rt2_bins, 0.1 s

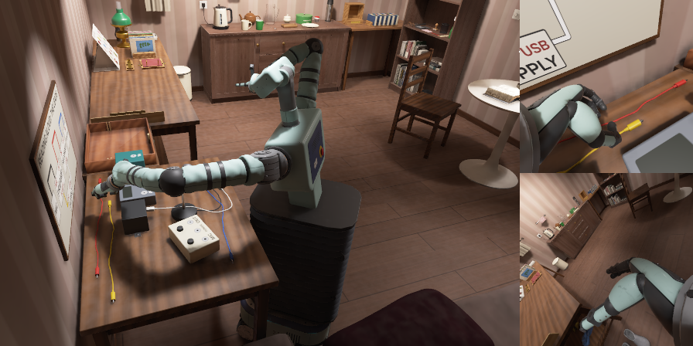R 401 -361 339, 90 -32 -30, -42 -80 -43, 81, tips 13 -10 103, 18 89 104, 3 90 105. L 716 325 79, 26 -40 -88, -79 -61 4, 15, tips 14 -20 91, 15 -59 92, 5 -37 63. Base. Camera -210 1273 998, 25 -80 -55, -95 -32 4

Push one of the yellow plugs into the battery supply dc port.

0 128 128 128 128 128 128 0 128 128 128 128 128 128 128 128 128 128 127 120 128 128 127 208 128 128 128 128 128 128 128 128 128 128 128 128
